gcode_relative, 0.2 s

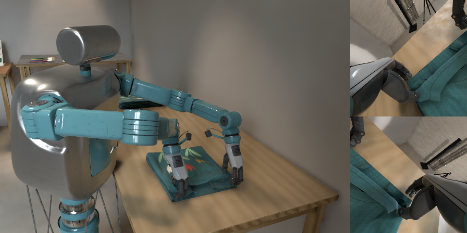R 445 -38 41, -13 19 -97, 56 -80 -23, 44, tips 15 17 124, 21 76 126, 4 76 125. L 623 90 42, -14 20 -97, -56 79 24, 45, tips 15 -17 124, 21 -76 125, 4 -77 125. Base. Camera 614 -889 649, -20 91 -36, 97 22 3

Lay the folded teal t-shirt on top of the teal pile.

T1 G91 G1 X-1.2 Y1.4 Z5.8 A-1.3 B-0.8 C0.0 S55.5
T1 M100 (thumb) 0.0 -4.0 0.0
T1 M100 (index) 0.0 4.0 0.0
T1 M100 (middle) 0.0 4.0 0.0
T2 G91 G1 X-1.3 Y1.3 Z5.6 A-1.3 B-0.8 C0.0 S54.4
T2 M100 (thumb) 0.0 3.0 0.0
T2 M100 (index) 0.0 -3.0 0.0
T2 M100 (middle) 0.0 -3.0 0.0
